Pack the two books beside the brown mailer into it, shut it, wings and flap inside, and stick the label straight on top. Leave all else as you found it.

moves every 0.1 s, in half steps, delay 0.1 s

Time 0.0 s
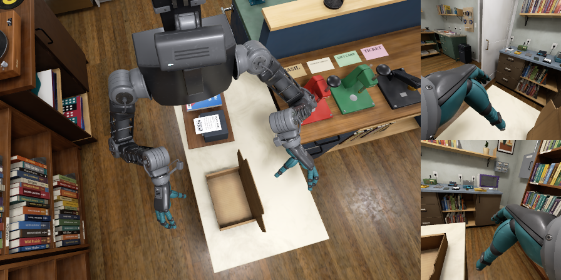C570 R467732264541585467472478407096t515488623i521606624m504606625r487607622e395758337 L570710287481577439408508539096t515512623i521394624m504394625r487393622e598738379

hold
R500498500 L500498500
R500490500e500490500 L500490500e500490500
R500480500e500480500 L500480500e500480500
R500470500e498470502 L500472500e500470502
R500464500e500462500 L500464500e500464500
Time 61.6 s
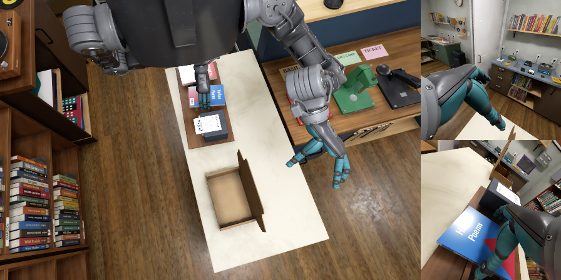C570 R490757402500600501508501400096t515475615i521619616m504620617r487620614e400696406 L562648280476577441412508546096t515512623i521394624m504394625r487393622e597675371

R504508500
R508514499
R510514499
R508514499
hold
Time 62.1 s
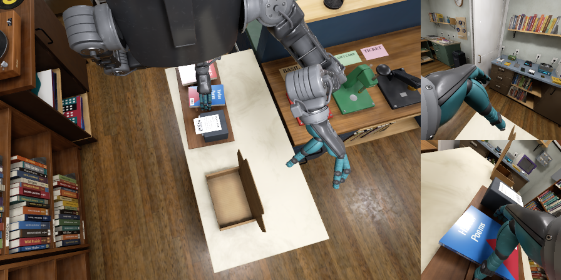C570 R491759402500600500508500400096t515475615i521619616m504620617r487620614e402697405 L562648280477577441411508546096t515512623i521394624m504394625r487393622e597675371

hold
hold
Rt500508505i500489507m500488507r500488507
Rt500511507
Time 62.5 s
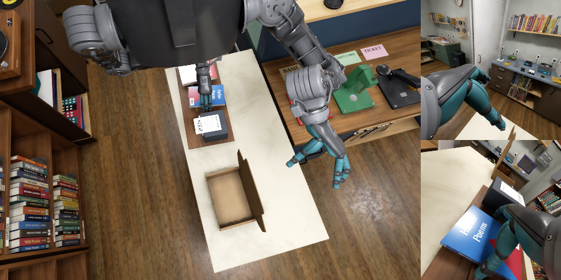C570 R492760402500600500508500400096t515475615i521619616m504619617r487619614e403697405 L562648280477577441412508546096t515512623i521394624m504394625r487393622e597675371

Ri500488507m500488506r500489507
Rt500502501i500494503m500495503
Rt500498497i500498500m500501499r500497501
Rt501507500i500494501m500499499
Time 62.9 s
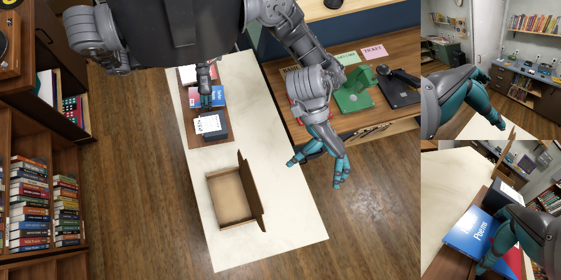C570 R492760402500600500508500400096t515482620i521609623m504607625r488607622e402697405 L562648280476577441412508546096t515512623i521394624m504394625r487393622e597675371

R500502500t501515503i500489502m500496499
Rt501527506i499483504m500492501
Rt501530505i499480504m500491501r500492502
Rt501531504i499477505m500488502
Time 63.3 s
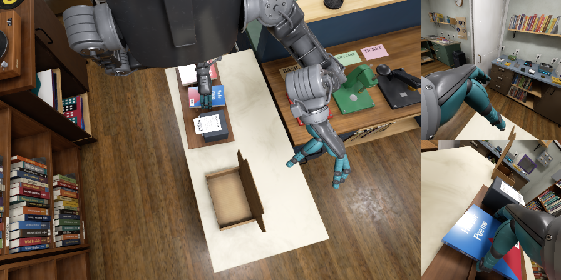C570 R491760402500600501508501400096t515486621i521606623m504606623r488606621e403697405 L562648280476577441412508546096t515512623i521394624m504394625r487393622e597675371

Rt500534504i499476506m500488503
Rt500532503i499477505
Rt499528504i500480505m500491502r500494501
Rt499524503i500482504m501492501r501495501
Rt499521503i500483504m501493501r501496501
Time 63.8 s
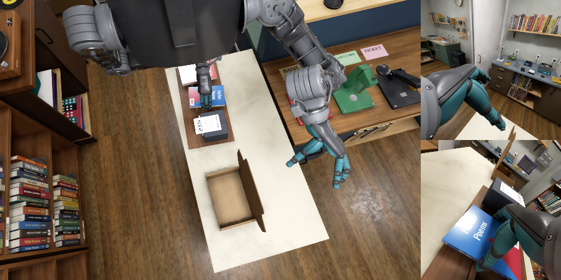C570 R492760402500600500508500400096t516486621i521607623m504606625r488605622e402697405 L562648280476577441412508546096t515512623i521394624m504394625r487393622e597675371

Rt499518503i500485504m501494501
R500500498t498516503i500485504
R500498498t498515502i500484504
R500496498t498514502
R500492500i499485504m500494500 L500500500
R500488500t498513502
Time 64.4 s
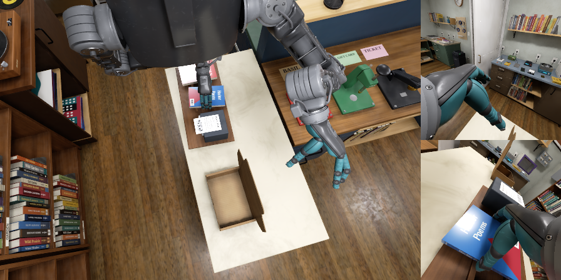C570 R491759402500600500508500400096t516486621i521607623m504606625r488606622e402697405 L562648280477577441412508546096t515512623i521394624m504394625r487393622e597676371

R500486502t498514502
R500486500
R500488500
hold
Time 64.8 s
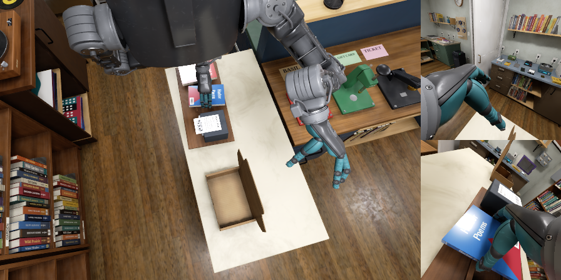C570 R492757402500600500508500400096t516486621i521607623m504606625r488606622e402696406 L562648280476577441412508546096t515512623i521394624m504394625r487393622e597676371

hold
Ri500484504m500494501
hold
R500486500
R500464500t497515503r500495501
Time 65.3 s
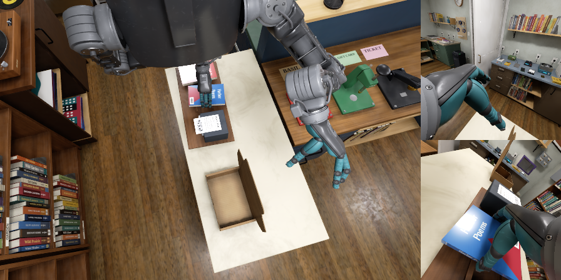C570 R492755402500600500508500400096t515485621i521607624m504606625r488605622e402696406 L562648280477577441412508546096t515512623i521394624m504394625r487393622e597676371

R500442496500498500500e492498501
R501426486500494500500e490500495
R501428462498482496500
R502444432495468492500
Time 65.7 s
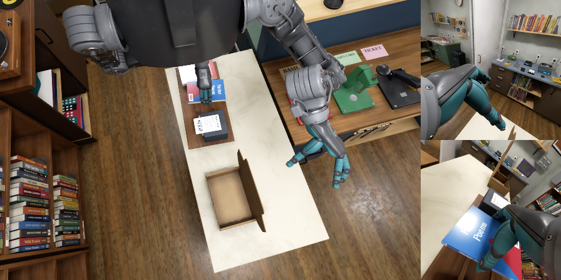C570 R492743400500600501512501401096t514485621i521606624m504605625r488605622e400696406 L562648280476577441412508546096t515512623i521394624m504394625r487393622e597676371

R502460407493458493500
R503466399493456491500e452514410
R505470399493454489500t499515503r500495501e451508400
R503470399493454489500e450498396
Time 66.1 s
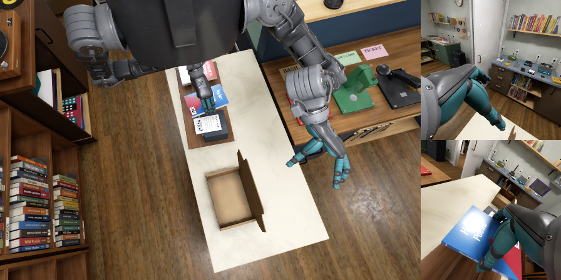C570 R493735381507600498540495409096t514485621i521606624m504605625r488605622e391698392 L562648280477577441411508546096t515512623i521394624m504394625r487393622e597676371

R503470401493454491500e452490396
R503470401493456491500e454482392
R503470401493456489500t500514503i499486504m501496501e456472388
R505468401493454489500e457460383
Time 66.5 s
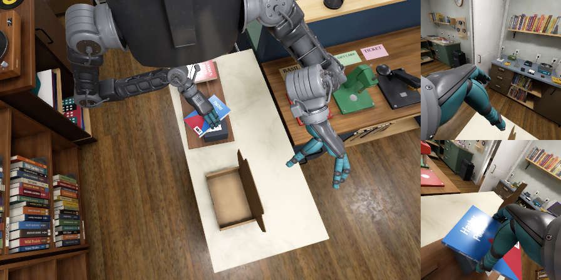C570 R493729360515599497567488427096t514485621i521606624m504605625r488605622e381697370 L562648280477577441411508546096t515512623i521394624m504394625r487393622e597676371

R505470403493454491500e461450383
R505470403495454490500
R503472403495454490500
R505474401495454490500
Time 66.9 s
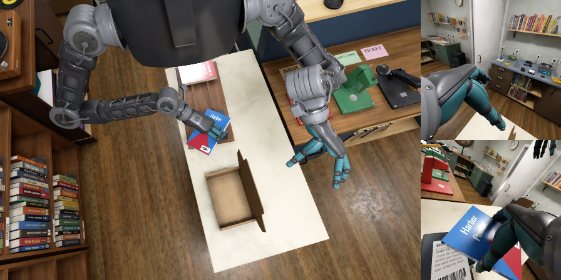C570 R495723339522597499586480454096t515484621i521607624m504605625r487605622e373687346 L562648280477577441411508546096t515512623i521394624m504394625r487393622e597675371

R509482401495454490500t499513502m500496500
R513490402495458490500
R514498408495464492500
R515508426497472494500t498511502
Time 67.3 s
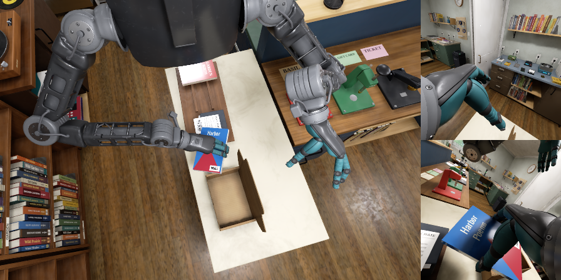C570 R497720316529596504595472487096t516485621i521607624m504606625r487605622e372666319 L562648280477577441411508546096t515512623i521394624m504394625r487393622e597675371

R517514440500478496500r500495501e536438432
R518518450500482496500
R517518446498484496500t497512502e540464456
R521526442498484496500r501495501e539508482
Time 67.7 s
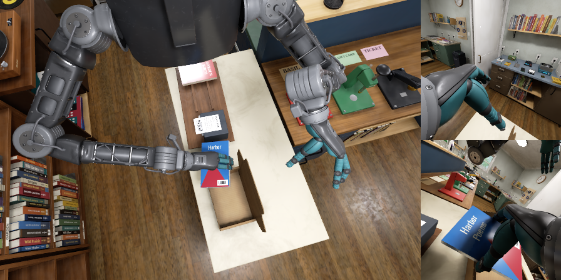C570 R500722305532595507595468499096t516485621i521607624m504605625r487604622e377656309 L562648280477577441411508546096t515512623i521394624m504394625r487393622e597675371

R526532437498482496500e541550504
R530536435498480496500e549568514
R533542425497478494500e567564510
R537544418497478494500e585552502
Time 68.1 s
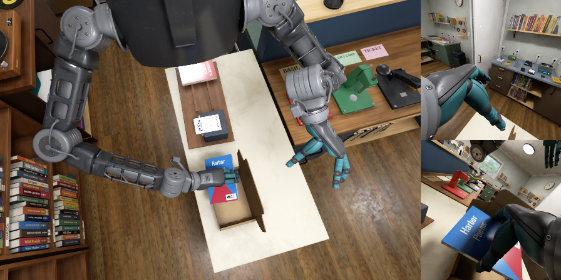C570 R506730292533594510593466512096t515485621i521607624m504605625r488605622e386663308 L562648280477577441411508546096t515512623i521394624m504394625r487393622e597676371

R532538431495482494500e582536497
R524528450496486496500
R510516473
hold
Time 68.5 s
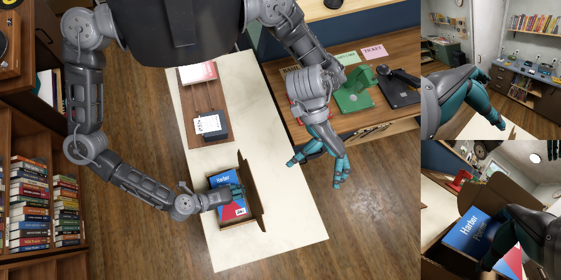C570 R511737278535593513590463525096t515485621i521607624m504605625r488605622e403672308 L562648280477577441411508546096t515512623i521394624m504394625r487393622e597675371

hold
hold
R508514499
R514530501498502500500
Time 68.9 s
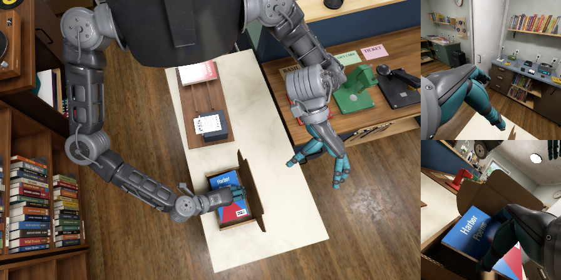C570 R512738278534593512590464525096t515485621i521607624m504605625r488605622e405673309 L562648280476577441411508546096t515512623i521394624m504394625r487393622e597675371

R514540503m500497500r500494502
R508538501498502502500
R504540500498502504500
R504538500498500504500
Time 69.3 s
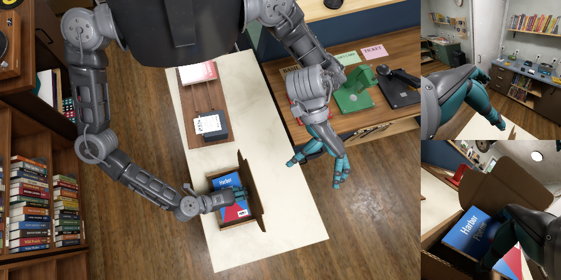C570 R514746278534594511590465524096t515485621i521607624m504605625r487605622e409676310 L562648280477577441411508546096t515512623i521394624m504394625r487393622e597676371

R502540500498500504500
R500540500498500504500
R500538500499500506500t497510502i500486504r501495501e522504502
R502534500497500508500e522498498
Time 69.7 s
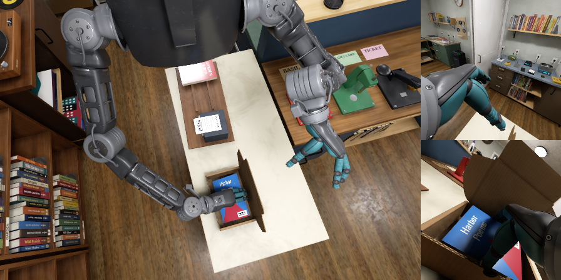C570 R514755279530595510592468524096t515485621i521607624m504605625r487604622e415678312 L562648280477577441411508546096t515512623i521394624m504394625r487393622e597676371

R502526498495500512500
R500520500494500519500
R500514498494500521500
R502512500494500521500t499509501i500487503m500498500r500496501
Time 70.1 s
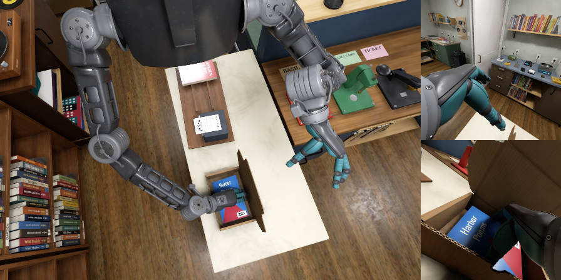C570 R514760278520598507594479525096t514484621i521607624m504605625r488604622e418677311 L562648280477577441411508546096t515512623i521394624m504394625r487393622e597675371

R502512500494502523500
R500512500494502521500i500488503
R500508498497500512500t499511503i499486504m500496501r500495501
Rt498515503i499484504m500495501r500494501
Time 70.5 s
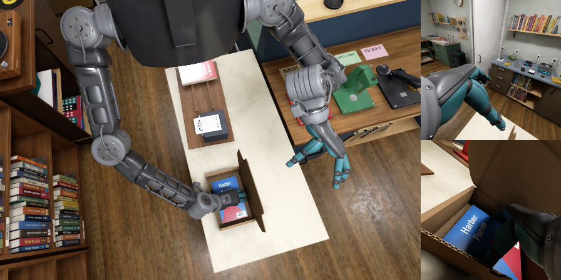C570 R513763278506600503597494525096t515485620i521606624m504606624r488605622e422673308 L562648280477577441411508546096t515512623i521394624m504394625r487393622e597675371

R500498500t498517503i499482504m500494501
Rt498516503i500485504m500496501r500495501
R500500500t499511502i500489503m500497500r500496501
Rt499503501i500496501m500499500r500499500
Rt500498499i500500499m500501500r500501500
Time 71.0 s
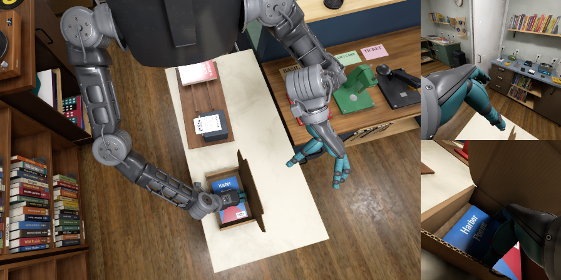C570 R513763278505600503597494525096t515484621i521607624m504605625r487605622e423673308 L562648280477577441412508546096t515512623i521394624m504394625r487393622e597675371

Rt500497498i500502499m500502500r500502499
hold
hold
hold
